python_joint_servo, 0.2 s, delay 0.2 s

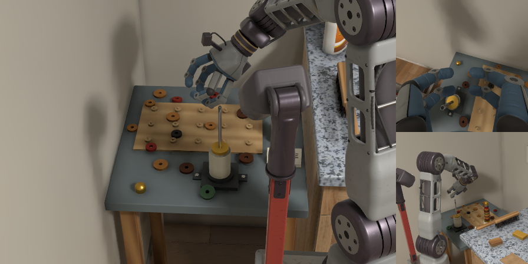R joints -28 8 117 53 61 -22, 633 368 230, -24 67 -71, 94 34 0, 25, tips 18 -21 131, 18 20 130, -18 20 130, -18 -20 130. Torso joints 299. Camera -563 249 1118, 77 7 -64, 8 -100 -2
arm.servo_j([-0.487, 0.137, 2.038, 0.928, 1.066, -0.381])
arm.gripper.move(0.025)
arm.move_thumb(0.018, -0.021, 0.131)
arm.move_index(0.018, 0.020, 0.130)
arm.move_middle(-0.018, 0.020, 0.130)
arm.move_ring(-0.018, -0.020, 0.130)
torso.move(0.299)

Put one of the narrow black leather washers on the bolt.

arm.servo_j([-0.496, 0.423, 1.787, 0.884, 1.153, -0.503])
arm.gripper.move(0.039)
arm.move_thumb(0.018, -0.028, 0.131)
arm.move_index(0.018, 0.028, 0.130)
arm.move_middle(-0.018, 0.028, 0.130)
arm.move_ring(-0.018, -0.028, 0.130)
